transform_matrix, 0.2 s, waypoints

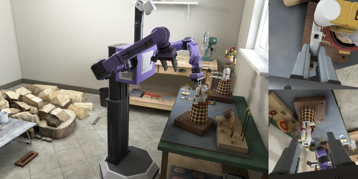R 403 -309 468, 17 49 -86, -98 17 -9, 50. L 504 52 250, 24 -9 -96, -26 -97 3, 16. Base. Camera 740 -1403 750, -42 84 -34, 89 46 3
right matrix: -0.100 -0.981 0.169 0.403 -0.855 0.172 0.490 -0.309 -0.510 -0.095 -0.855 0.468; gripper: 0.050
left matrix: 0.934 -0.260 0.245 0.504 -0.244 -0.965 -0.094 0.052 0.261 0.028 -0.965 0.250; gripper: 0.016
base: 0.000 0.000 0.000

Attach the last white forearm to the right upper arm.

right matrix: -0.100 -0.981 0.169 0.403 -0.855 0.171 0.490 -0.309 -0.510 -0.095 -0.855 0.468
left matrix: 0.933 -0.252 0.256 0.504 -0.234 -0.967 -0.099 0.052 0.273 0.032 -0.962 0.244; gripper: 0.000
